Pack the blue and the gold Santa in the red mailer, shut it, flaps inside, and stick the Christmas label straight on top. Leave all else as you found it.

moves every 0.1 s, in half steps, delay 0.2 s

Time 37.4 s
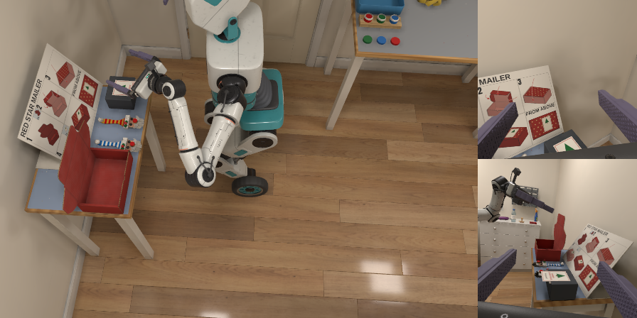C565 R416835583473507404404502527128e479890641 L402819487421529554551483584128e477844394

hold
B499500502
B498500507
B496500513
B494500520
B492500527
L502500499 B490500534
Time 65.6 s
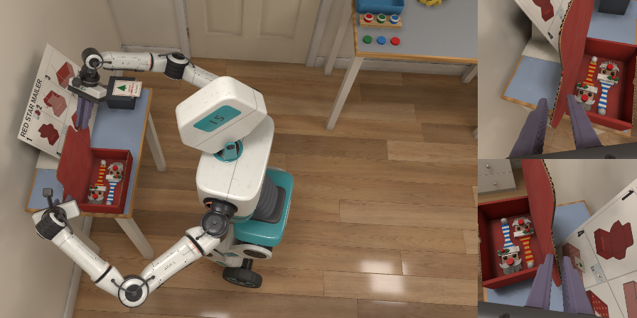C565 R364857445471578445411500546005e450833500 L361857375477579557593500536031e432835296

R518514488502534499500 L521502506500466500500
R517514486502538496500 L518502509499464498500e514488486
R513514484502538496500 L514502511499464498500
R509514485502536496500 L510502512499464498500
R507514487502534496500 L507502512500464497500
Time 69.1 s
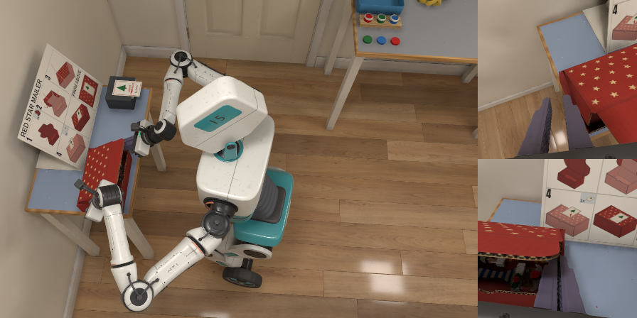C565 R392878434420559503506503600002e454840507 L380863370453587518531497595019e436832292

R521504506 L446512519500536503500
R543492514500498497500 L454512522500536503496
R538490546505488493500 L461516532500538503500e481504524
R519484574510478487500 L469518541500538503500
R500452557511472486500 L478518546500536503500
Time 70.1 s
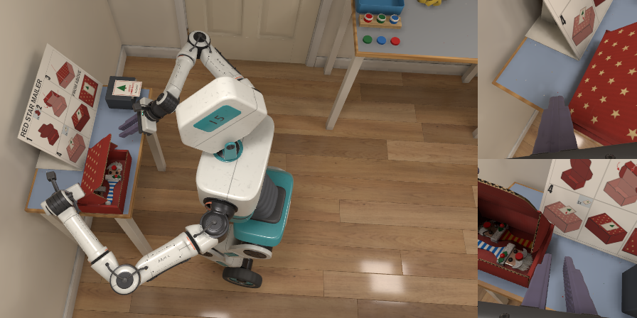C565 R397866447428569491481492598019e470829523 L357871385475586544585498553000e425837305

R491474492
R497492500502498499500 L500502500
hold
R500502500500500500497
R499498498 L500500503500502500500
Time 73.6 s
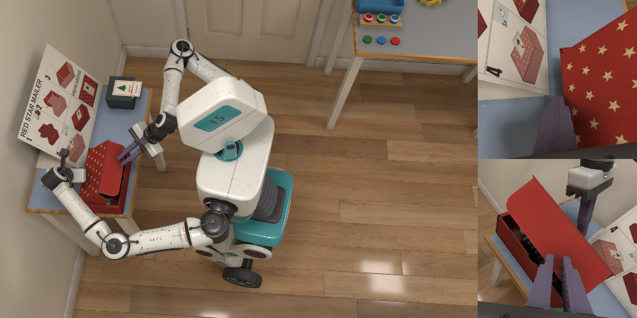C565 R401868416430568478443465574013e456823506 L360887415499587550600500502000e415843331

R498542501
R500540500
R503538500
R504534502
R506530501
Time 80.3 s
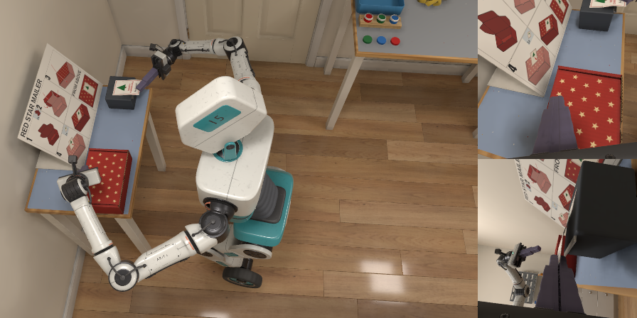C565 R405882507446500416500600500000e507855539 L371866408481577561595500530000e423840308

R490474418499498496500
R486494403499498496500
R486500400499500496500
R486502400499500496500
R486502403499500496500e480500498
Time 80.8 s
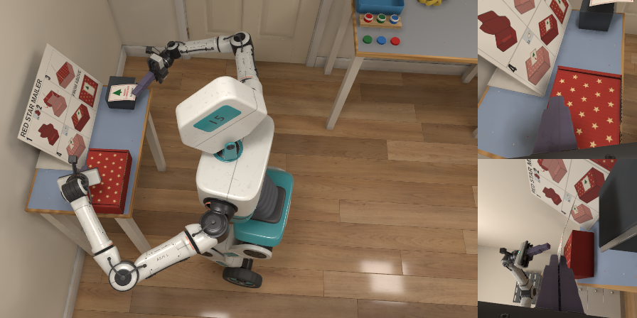C565 R404872489446502416503600500000e512850540 L371866408481577561595500530000e423840308

R486502403501500494500
R484500402501500494500
R484502402499500493500
R484500402
R486500403499500496500
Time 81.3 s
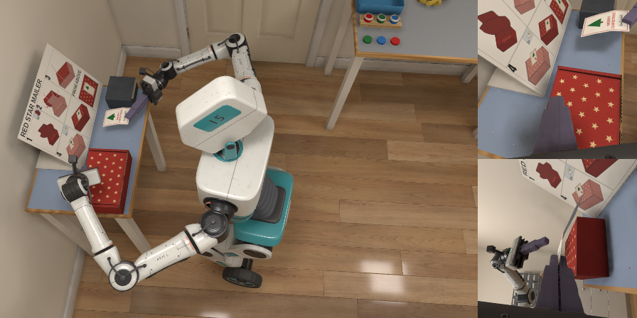C565 R400872462447504416508600500000e507851539 L371866408481577561595500530000e423840308

R486502403501500494500
R484502402501500494500
R486502400501500494500
R487502402501500494500
R487500405499500496500
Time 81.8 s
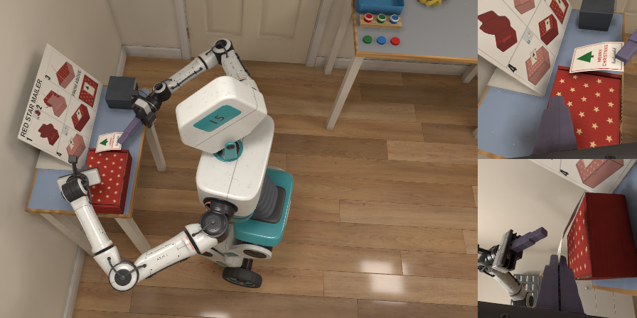C565 R397872434447506415513599499000e492856535 L371866408481577561595500530000e423840308

R487500420499500496500
R489502439
R495500468500500497500
R500500490
hold
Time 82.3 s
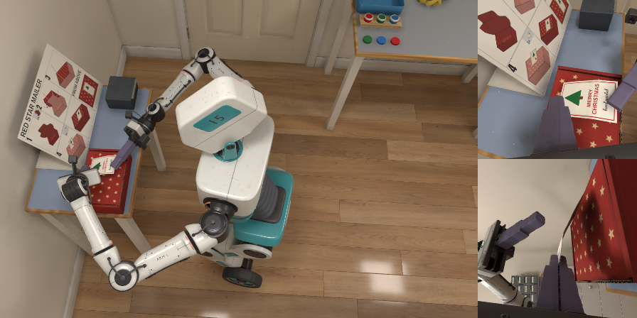C565 R393873411448508415517599499000e476858525 L371866408481577561595500530000e423840308

hold
R500512500499500496500 L501514507
R501526502500500490500 L503528516
R503532500500500487500 L505542525
R503526500500500490500 L503548526500498500500
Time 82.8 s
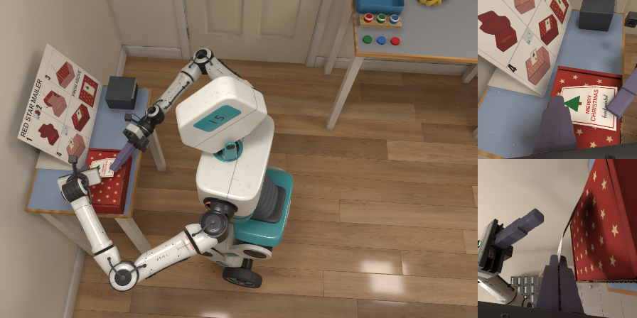C565 R393874409448509415519598499000e475858525 L371867408481577561595500530000e423841308

R502516499499500493500 L503550523
R500506500500500497500 L502544519
L502536512
L501530504
L500524500
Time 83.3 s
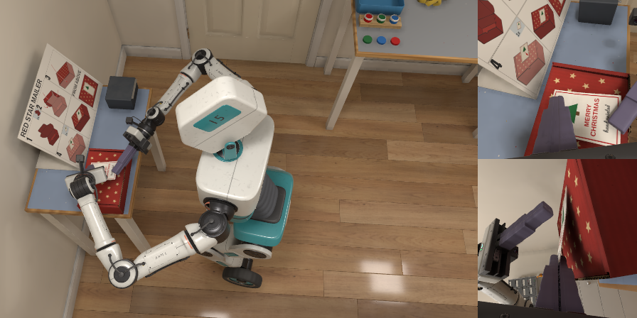C565 R394879409449513415527596499000e475858524 L372878414481577561595499531000e422846311

R500500500500500500513 L500516500
L499512498
L499512498
hold
R503500503
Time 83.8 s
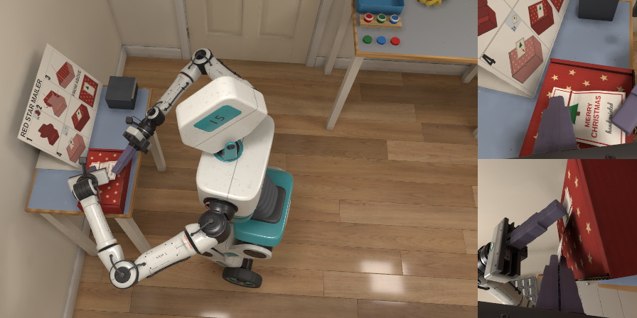C565 R394879409449513415527596499000e475857524 L372884416480576562595500531000e422848310

R522494518
R542486536500500500509 L500508500497500500500
R542476558 L502494499e499486498
R534468570500500500511 L510482500
R529462577 L534480498
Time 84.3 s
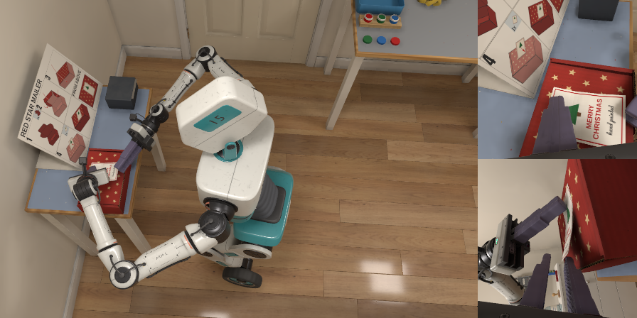C565 R397878412449513415526596499022e480856528 L372884416480576562595500531000e422848310

R527458581500498500510 L556494496
R526458582 L542510497
R523462579500498500507e569456521 L518522500
R519468567 L506522501
R513474551 L502512499
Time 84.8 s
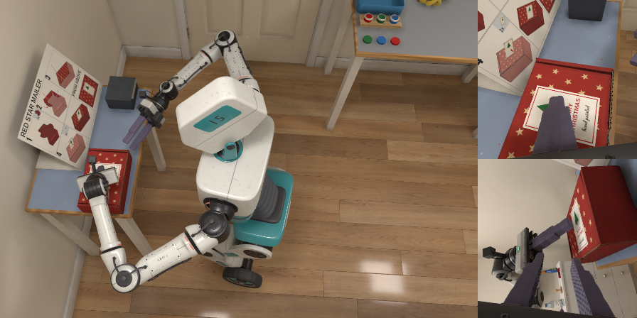C565 R407867435449513415527596499043e499844538 L381882415480577561595501531000e424846307

R507486528 L503494497
R502496509 L510482497
L533480499
L556494499
L543512499
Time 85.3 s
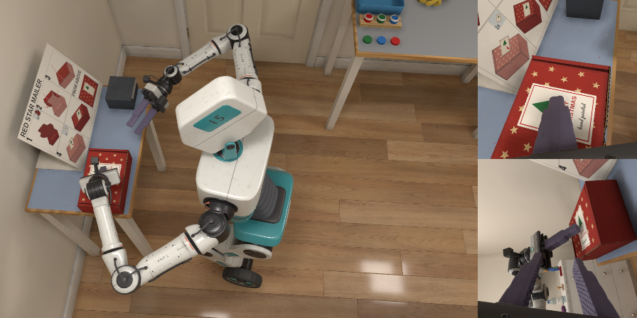C565 R410862446449514415527596499050e509839541 L383882415480577561595500531000e425846306

L519522498
L506520501
L500514500
hold
L500512500
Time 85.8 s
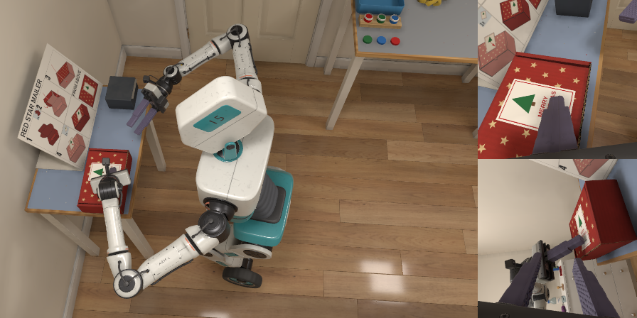C565 R410862446449513415527596499050e509839541 L391884415480576561595500531000e427847303

hold
hold
L500486500
L502458493499500498518
L504430473
L510424448500500500538
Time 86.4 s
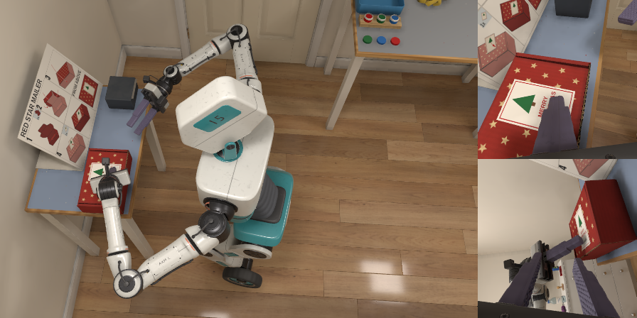C565 R410862446449513415527596499050e509839541 L391882415480577561595500531000e427846303

L512426433
L516432431500500500540
L513444440500500500540
L509456454499502498535
L505476475
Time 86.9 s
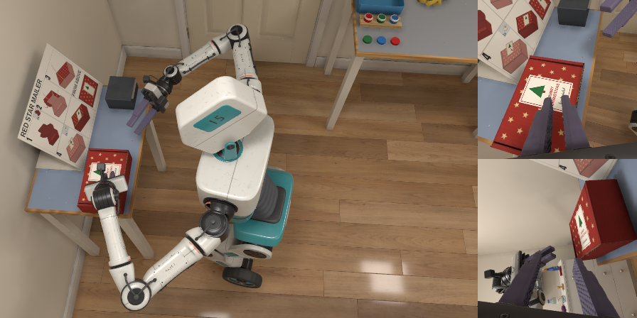C565 R410862446449513415526596499050e509839541 L394862399479576561595501532025e433839294

hold
L499500498500500500500
hold
hold
hold
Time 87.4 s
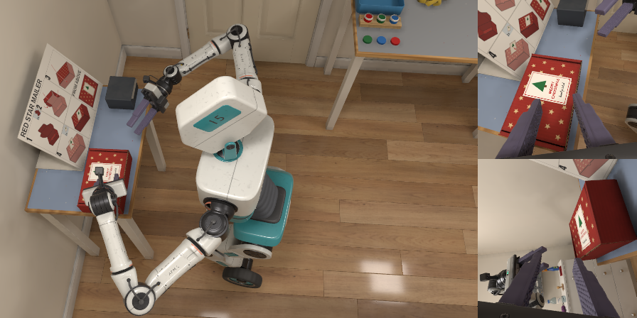C565 R410862446449513415527596499050e509839541 L395858394480577561595500531049e437838291

hold
hold
hold
hold
hold
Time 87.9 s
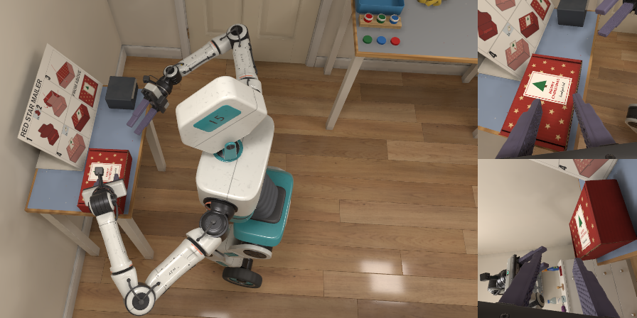C565 R410862446449513415527596499050e509839541 L395858394480577561595500531049e437838291

hold
hold
hold
hold
hold
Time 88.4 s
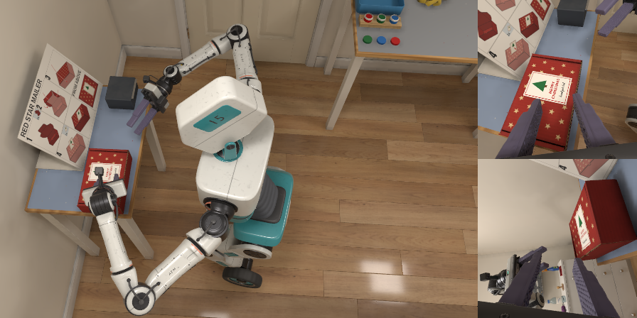C565 R410862446449513415527596499050e509839541 L395858394480577561595500531049e437838291

done
